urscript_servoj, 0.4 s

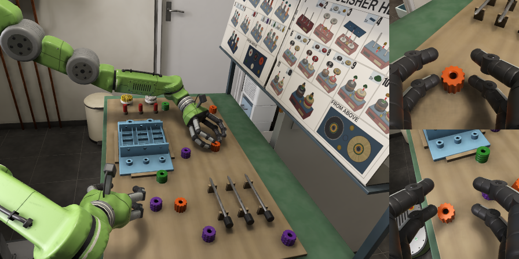R joints 44 -35 92 34 114 -147 47, 414 -252 98, 25 80 -54, 95 -31 -1, 44, tips 18 -30 147, 18 30 147, -18 30 147, -18 -30 147. L joints 0 30 21 31 87 -70 23, 728 0 51, 46 -79 -40, -87 -50 0, 37, tips 18 26 147, 18 -26 147, -18 -26 147, -18 27 147. Torso joints 736. Base. Camera 424 -714 582, 25 80 -54, 97 -24 9
servoj([0.7597, -0.6093, 1.6086, 0.5982, 1.9975, -2.5733, 0.8217]) # right
rq_move(166) # right
set_thumb([0.018, -0.030, 0.147]) # right
set_index([0.018, 0.030, 0.147]) # right
set_middle([-0.018, 0.030, 0.147]) # right
set_ring([-0.018, -0.030, 0.147]) # right
servoj([0.0040, 0.5151, 0.3672, 0.5338, 1.5135, -1.2155, 0.4008]) # left
rq_move(181) # left
set_thumb([0.018, 0.026, 0.147]) # left
set_index([0.018, -0.026, 0.147]) # left
set_middle([-0.018, -0.026, 0.147]) # left
set_ring([-0.018, 0.027, 0.147]) # left
set_torso([0.736])
set_base([0.000, 0.000, 0.0000])

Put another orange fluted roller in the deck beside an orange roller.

servoj([0.8085, -0.5650, 1.5899, 0.4336, 2.1778, -2.6902, 0.7831]) # right
servoj([0.0019, 0.5269, 0.3524, 0.5251, 1.5149, -1.2062, 0.3880]) # left
rq_move(216) # left
set_thumb([0.018, 0.019, 0.146]) # left
set_index([0.018, -0.017, 0.145]) # left
set_middle([-0.018, -0.016, 0.146]) # left
set_ring([-0.018, 0.017, 0.145]) # left
set_base([0.000, 0.000, 0.0001])
